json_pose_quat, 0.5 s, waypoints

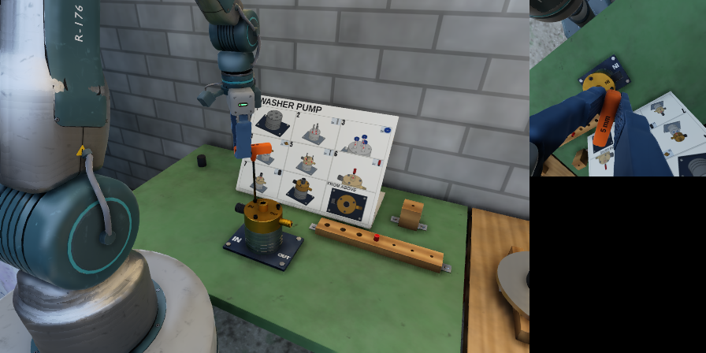R 455 7 250, -1 0 -100, 79 61 -1, 19. Base. Camera -146 -342 601, 77 37 -52, 43 -90 -2
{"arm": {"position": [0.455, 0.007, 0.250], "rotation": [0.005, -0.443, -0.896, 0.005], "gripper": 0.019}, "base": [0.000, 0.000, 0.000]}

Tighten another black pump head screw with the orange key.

{"arm": {"position": [0.459, 0.007, 0.250], "rotation": [-0.002, -0.505, -0.863, -0.003], "gripper": 0.000}, "base": [0.000, 0.001, 0.000]}
